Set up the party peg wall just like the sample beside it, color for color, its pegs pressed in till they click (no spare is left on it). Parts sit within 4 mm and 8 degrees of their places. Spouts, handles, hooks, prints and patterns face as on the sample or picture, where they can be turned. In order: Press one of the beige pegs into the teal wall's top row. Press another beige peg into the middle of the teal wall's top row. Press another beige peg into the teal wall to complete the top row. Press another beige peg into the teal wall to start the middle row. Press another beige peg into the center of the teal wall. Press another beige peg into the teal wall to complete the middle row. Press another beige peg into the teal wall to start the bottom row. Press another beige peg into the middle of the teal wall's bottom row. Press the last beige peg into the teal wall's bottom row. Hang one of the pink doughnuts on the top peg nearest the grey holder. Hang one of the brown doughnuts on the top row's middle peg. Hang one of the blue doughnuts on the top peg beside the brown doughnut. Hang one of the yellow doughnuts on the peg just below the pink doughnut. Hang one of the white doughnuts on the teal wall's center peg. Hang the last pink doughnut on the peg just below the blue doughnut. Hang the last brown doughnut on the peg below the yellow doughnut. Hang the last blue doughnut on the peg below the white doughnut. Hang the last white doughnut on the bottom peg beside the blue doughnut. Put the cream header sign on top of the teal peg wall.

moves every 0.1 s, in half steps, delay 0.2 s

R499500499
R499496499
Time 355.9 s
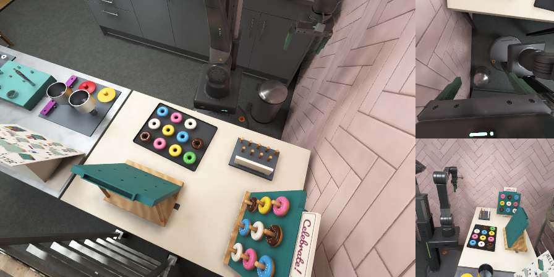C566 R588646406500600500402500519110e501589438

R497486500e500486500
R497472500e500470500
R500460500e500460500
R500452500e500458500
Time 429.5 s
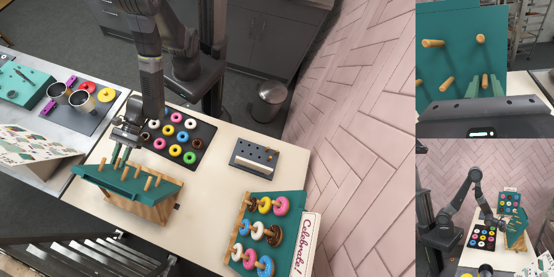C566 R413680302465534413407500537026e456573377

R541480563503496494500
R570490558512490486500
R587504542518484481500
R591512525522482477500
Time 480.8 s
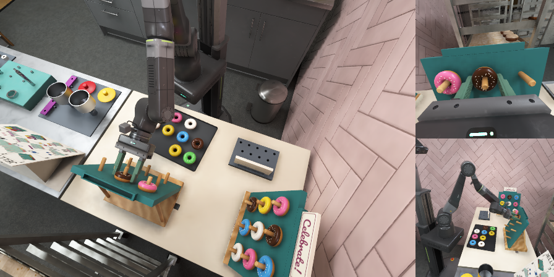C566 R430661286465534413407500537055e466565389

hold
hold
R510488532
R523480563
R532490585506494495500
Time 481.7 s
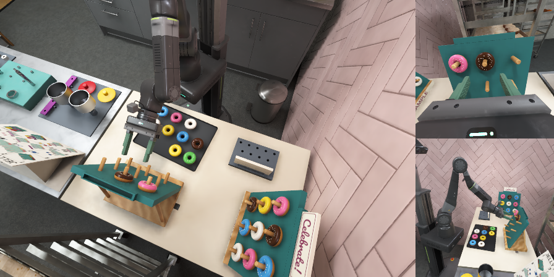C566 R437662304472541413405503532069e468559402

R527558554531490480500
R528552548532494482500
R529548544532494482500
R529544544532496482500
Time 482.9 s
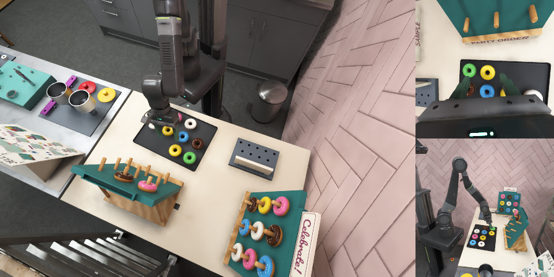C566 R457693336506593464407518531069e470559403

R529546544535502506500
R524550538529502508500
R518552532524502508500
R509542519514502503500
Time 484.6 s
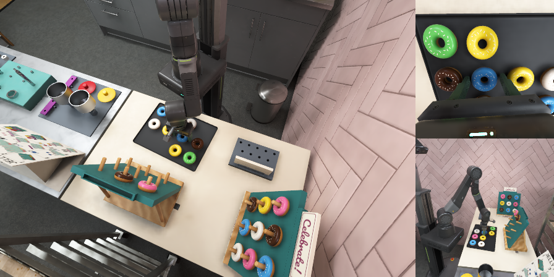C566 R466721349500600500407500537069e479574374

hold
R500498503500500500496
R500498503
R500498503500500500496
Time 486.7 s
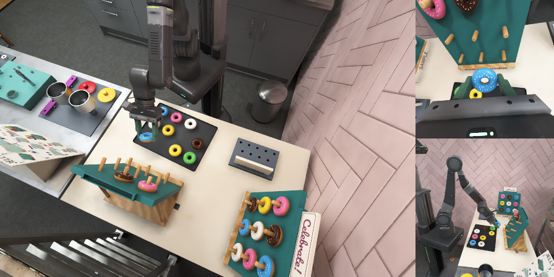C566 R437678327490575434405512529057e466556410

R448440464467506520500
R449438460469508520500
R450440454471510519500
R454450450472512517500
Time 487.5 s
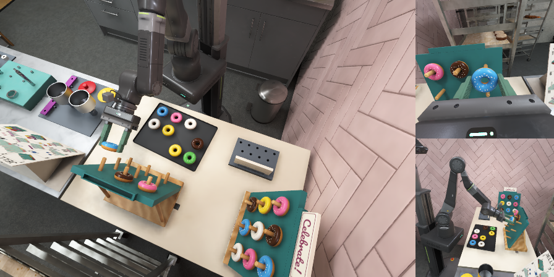C566 R416656307466535413407500537057e463558406

R499500499499500501500
hold
hold
R496504490501500499500
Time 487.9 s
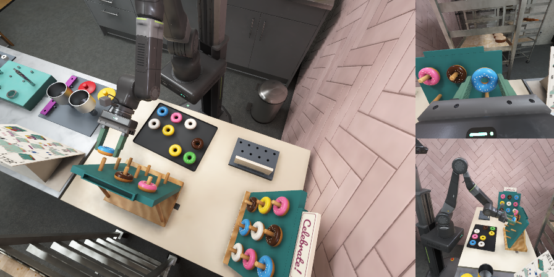C566 R414656305465534413407500537057e461559402

R491510476
R486516461
R482518454
R485516463
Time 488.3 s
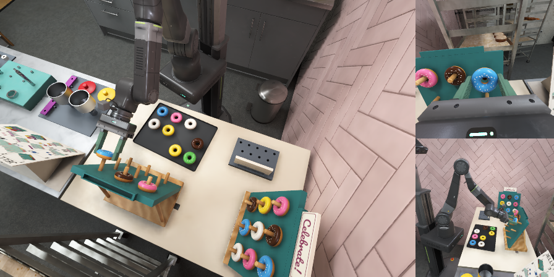C566 R413657301465535413407500537057e461560399

R490512474500500500512
R495504488
R499500499
hold
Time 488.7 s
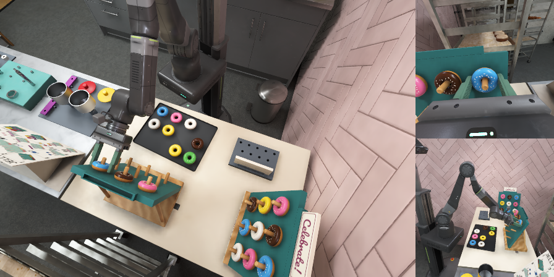C566 R410661293465535413407500537057e458564391

hold
hold
R511488530
R524478559
R538486574506496495500
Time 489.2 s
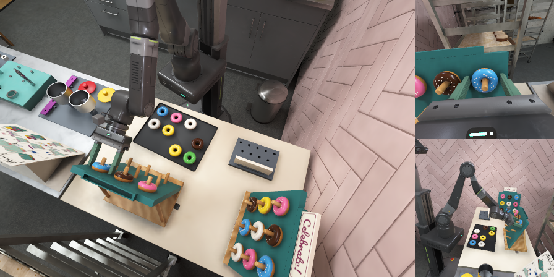C566 R410661293465535413407500537069e458565390

R545504573515494489500
R544524557522492485500
R542540540528490483500
R540548529529490481500
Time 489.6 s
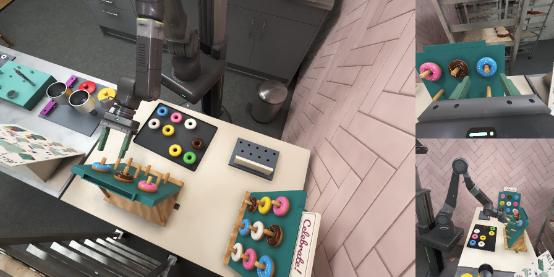C566 R417659307469541414406502535069e462559403

R540548526529492481500
R541548524532494482500
R542548522532496482500
R542546522530496483500
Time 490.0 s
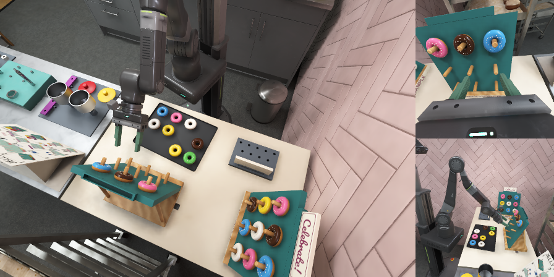C566 R426669314481561423405508530069e464558407

R542544522532496484500
R541544524533496486500
R541544524533498486500
R543544523533498489500
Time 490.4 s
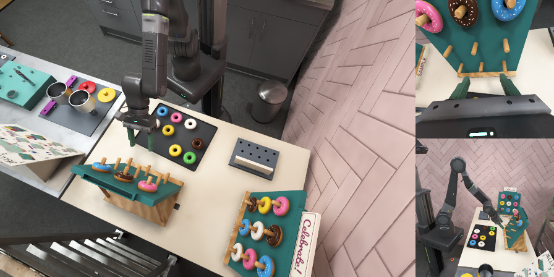C566 R436680319493580440405514530069e464558404

R541546524534500493500
R541546524536500494500
R541546524536500497500
R541550524535502500500
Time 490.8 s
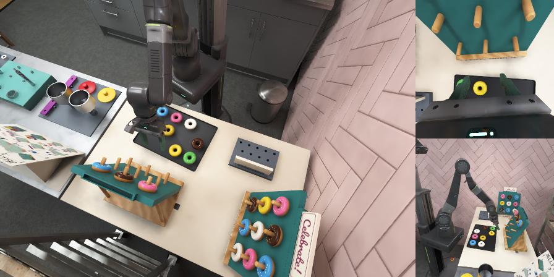C566 R445690324500593463406513532069e466561397

R541556524534502501500
R536558521528502501500
R528556518523502501500
R514542512
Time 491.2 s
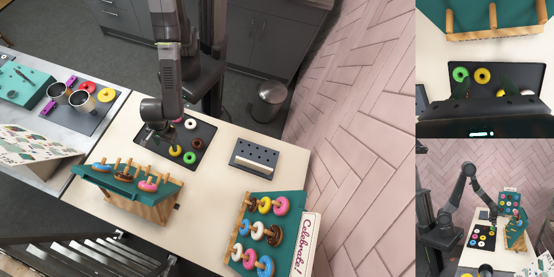C566 R454702329501599489407505536069e470567385

R501526504503500500500
R498512504
hold
hold
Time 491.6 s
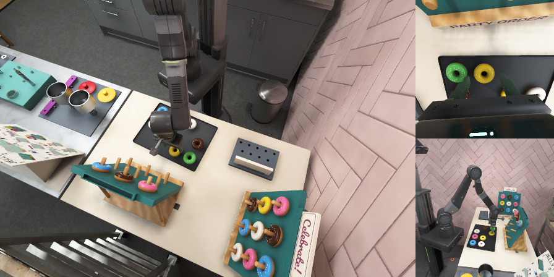C566 R458711331500600500407500537069e472573376

hold
R503514503
R507532505
R504542504
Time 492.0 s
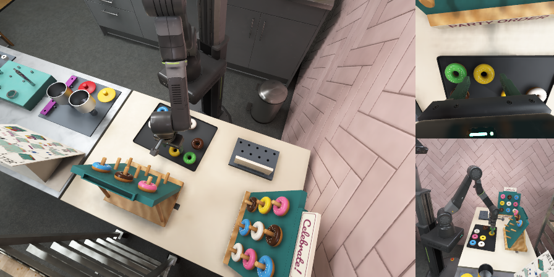C566 R458712331500600500407500537069e472573375

R500542503500500500496
R500528503
R500510503
R500500503
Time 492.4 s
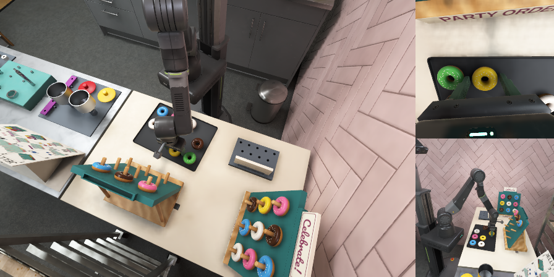C566 R459721332500600500407500537069e473578369

hold
R499500501500500500496
hold
R500498503500500500496
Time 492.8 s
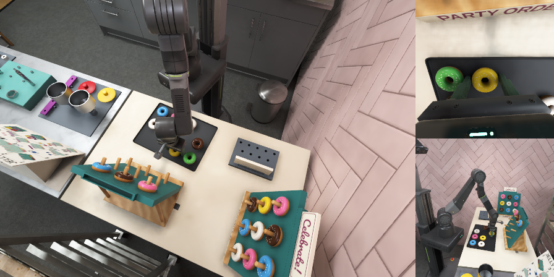C566 R459722332500600500407500537061e473579368

hold
R500498503500500500496
hold
R499498501499500499496
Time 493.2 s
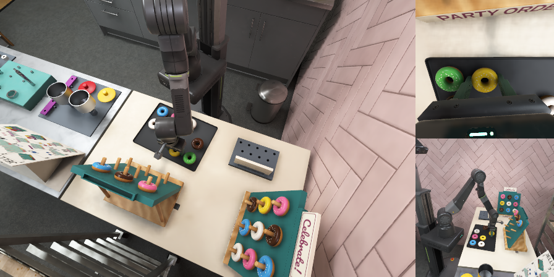C566 R459722332500600500407500537056e473579368

hold
R500500503500500500500
hold
hold
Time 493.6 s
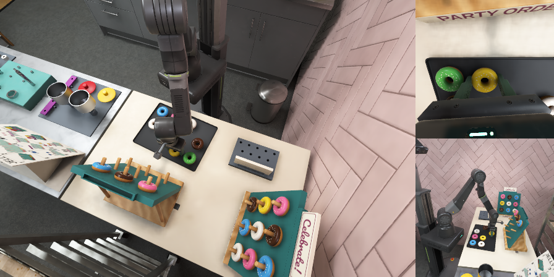C566 R459722332500600500407501537056e473579368

R499466501
R500436500496500498500
R499430493483498494500
R498440483472496490500
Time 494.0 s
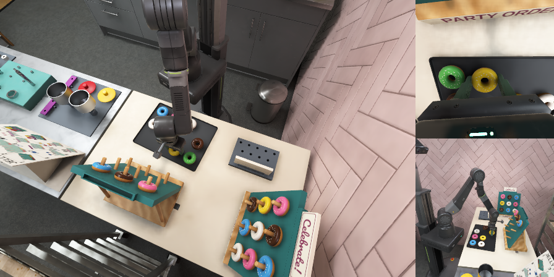C566 R459717331500600499407500537056e473577370

R498454477466496493500
R498464474465498494500
R498470474465498497500
R497472476463498501500
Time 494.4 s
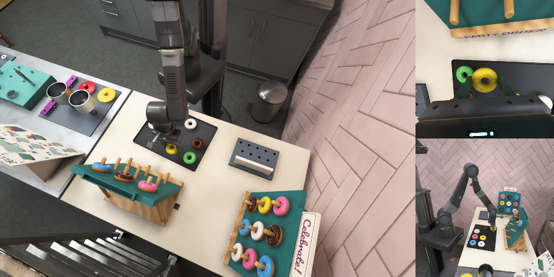C566 R459706327506597479407513533056e471568382

R495474477464498506500
R494474476466498510500
R494472476466500510500
R495472477466500510500
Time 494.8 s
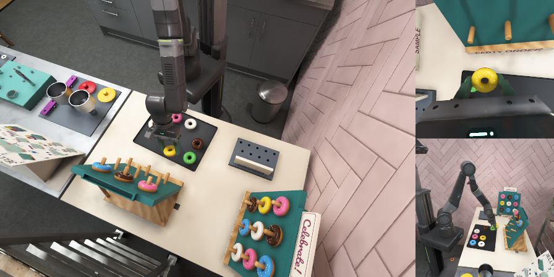C566 R458700321504588453406519527056e470565388

R495470477465500513500
R495468477467500514500
R497466476467504514500
R500462473468506516500
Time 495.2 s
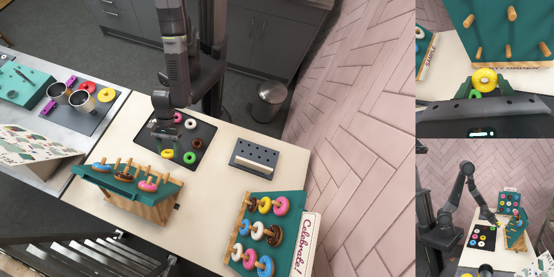C566 R457693316497573432404517522056e472564389

R503458473470508517500
R504454472471512519500
R506454468474516519500
R506456462477518519500
